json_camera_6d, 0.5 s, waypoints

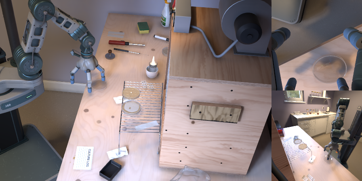R -255 -57 1976, -6 75 66, 98 -10 19, 144, tips 0 -81 158, 82 0 158, 0 82 158, -82 0 158. Camera 1302, 3 -75 -66
{"arm": {"position": [-0.255, -0.057, 1.976], "rotation": [-0.210, -0.657, 0.724, 0.976, -0.099, 0.193], "gripper": 0.144, "thumb": [0.000, -0.081, 0.158], "index": [0.082, 0.000, 0.158], "middle": [0.000, 0.082, 0.158], "ring": [-0.082, 0.000, 0.158]}}

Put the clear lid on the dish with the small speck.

{"arm": {"position": [-0.252, -0.068, 1.989], "rotation": [-0.211, -0.659, 0.722, 0.976, -0.101, 0.193], "gripper": 0.144, "thumb": [0.000, -0.080, 0.158], "index": [0.082, 0.000, 0.157], "middle": [0.000, 0.082, 0.157], "ring": [-0.082, 0.000, 0.157]}}
